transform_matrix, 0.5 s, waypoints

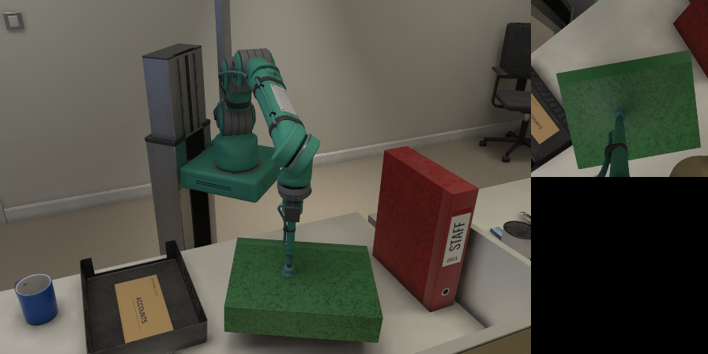R 461 -536 130, -3 0 -100, 94 34 -3, 0. Camera 770 -1370 824, -36 82 -45, 92 40 -1
matrix: -0.337 0.941 -0.030 0.461 0.942 0.337 -0.004 -0.536 0.006 -0.030 -1.000 0.130; gripper: 0.000

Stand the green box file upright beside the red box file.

matrix: 0.255 0.964 -0.078 0.458 0.967 -0.253 0.031 -0.490 0.011 -0.083 -0.996 0.199
